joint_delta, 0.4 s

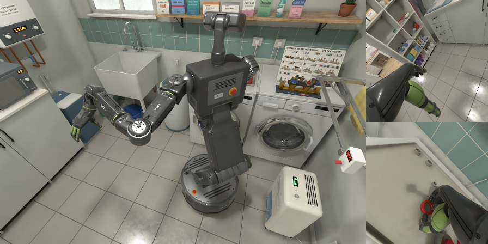R joints 29 13 19 80 -5 -76 12, 561 -447 864, 0 1 -100, 83 -56 0, 21, tips 17 22 106, 17 72 107, 7 44 66, -10 41 59, -22 40 54. L joints 100 134 -82 111 52 -98 72, 76 698 1083, 0 -1 -100, 24 -97 1, 96, tips 15 12 123, 21 -106 124, 4 -106 125, -13 -107 122, -28 -104 102. Torso joints 471. Base. Camera -689 468 1700, 68 -25 -68, -39 -92 -5

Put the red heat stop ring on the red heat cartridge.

R498533534601530391473485t500502499i500498499m500500500r500500500l500500500 B500500500
